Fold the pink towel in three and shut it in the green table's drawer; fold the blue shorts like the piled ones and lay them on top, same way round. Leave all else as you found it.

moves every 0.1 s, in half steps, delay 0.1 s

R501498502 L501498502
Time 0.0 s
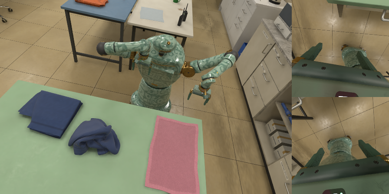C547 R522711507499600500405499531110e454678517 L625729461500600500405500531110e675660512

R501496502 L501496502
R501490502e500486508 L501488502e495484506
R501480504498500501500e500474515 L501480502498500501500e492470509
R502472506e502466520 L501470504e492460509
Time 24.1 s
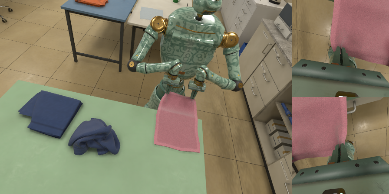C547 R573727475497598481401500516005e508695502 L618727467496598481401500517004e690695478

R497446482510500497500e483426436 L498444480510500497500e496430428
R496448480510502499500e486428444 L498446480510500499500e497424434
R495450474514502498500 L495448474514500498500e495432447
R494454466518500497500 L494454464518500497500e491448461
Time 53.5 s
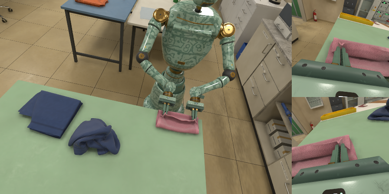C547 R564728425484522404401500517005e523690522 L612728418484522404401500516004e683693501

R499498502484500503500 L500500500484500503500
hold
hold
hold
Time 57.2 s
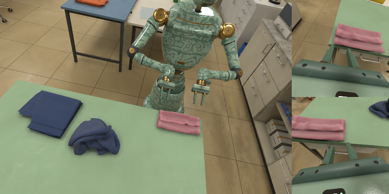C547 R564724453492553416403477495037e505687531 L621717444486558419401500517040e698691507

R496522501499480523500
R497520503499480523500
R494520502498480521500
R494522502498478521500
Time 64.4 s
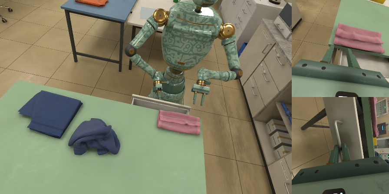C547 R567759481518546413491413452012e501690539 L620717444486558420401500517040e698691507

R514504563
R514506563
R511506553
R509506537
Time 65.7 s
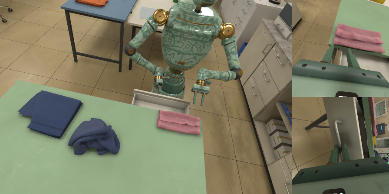C547 R569759494518546413491412453012e500694547 L620717444486558420401500517040e698691507

R508504533
R507504531
R507504531e499500502
R507504531
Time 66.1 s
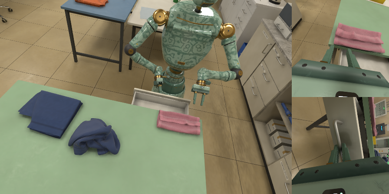C547 R569759497518546413491412453012e500694548 L621717444486558420401500517040e698691507

R507504531
R507504531
R507504531
R507504531
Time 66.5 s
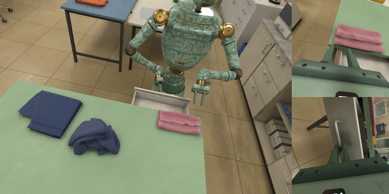C547 R570759499518546413491412452012e500695549 L620717444486558420401500517040e698691507

R507504531
R507504531
R507504531
R507504531
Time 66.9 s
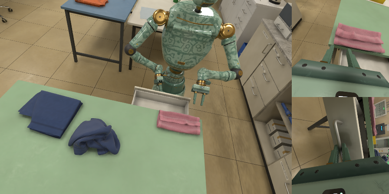C547 R570759501518546413491412452012e500695550 L620717444486558420401500517040e698691507

R507504531
R507504531
R508504533
R508504533
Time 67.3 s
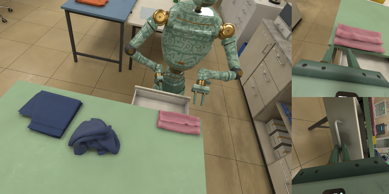C547 R571759504518546413491412452012e500696552 L620717444486558420401500517040e698691507

R507502531
R507502531
R507502531
R507502531
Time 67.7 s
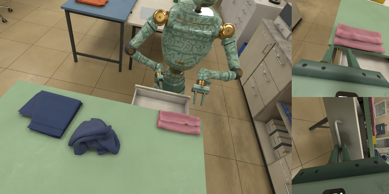C547 R571759506518546413491413452012e500696553 L620717444486558420401500517040e698691507

R507502531
R507502531
R507502531
R507502531
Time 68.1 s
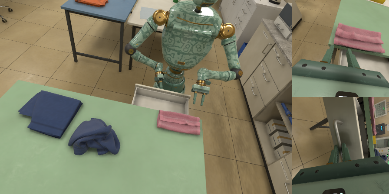C547 R572759509518546413491413452012e500697555 L620717444486558420401500517040e698691507

R507502531e499500502
R507502531
R507502529
R507502531
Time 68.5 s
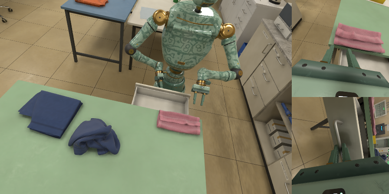C547 R572759511518546413491413452012e500697555 L621717444486558420401500517040e698691507

R507502531
R507502529
R505502526
hold
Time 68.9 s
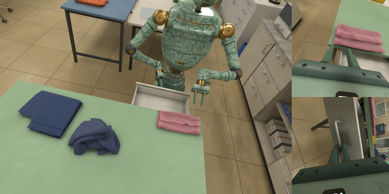C547 R572759514518546413491413452012e500698557 L620717444486558420401500517040e698691507

hold
hold
R503502518504496499510
R503502516504496499520
R504502513
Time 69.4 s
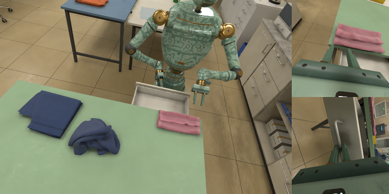C547 R573759515519547414491413451026e500698557 L621717444486558420401500517040e698691507

R501498502
R499494511
R497488524
R494486531
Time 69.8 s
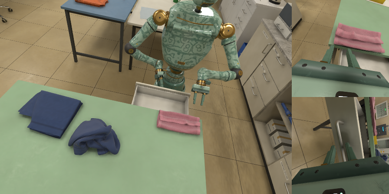C547 R573758517520547414492413451032e499697558 L621717444486558420401500517040e698691507

R494484529502502499500
R493478519508508493500
R492472507515512487500
R490470501518516484500e482482501
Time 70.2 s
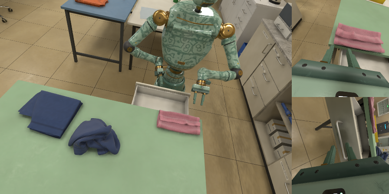C547 R571754522518550416487416447032e497696561 L621717444486558419401500517040e698691507

R492468500520518484500
R492468500520516484500
R492470500520516484500
R492470500520516484500
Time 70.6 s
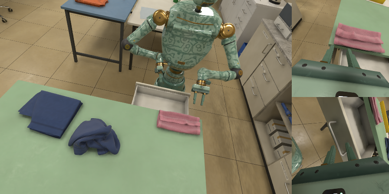C547 R569747522515561422470427438032e493692562 L621717444486558419401500517040e698691507

R492470500519516486500
R494480502512510490500
R498494501
hold
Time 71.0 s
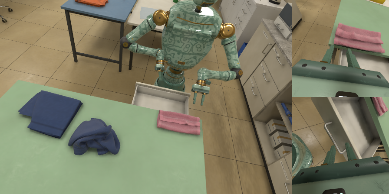C547 R568742522514568428459438433032e490690564 L621717444486558419401500517040e698691507

hold
R498484473503512495503
R497466447506524492505e513510480
R498460436509530489500e519514472
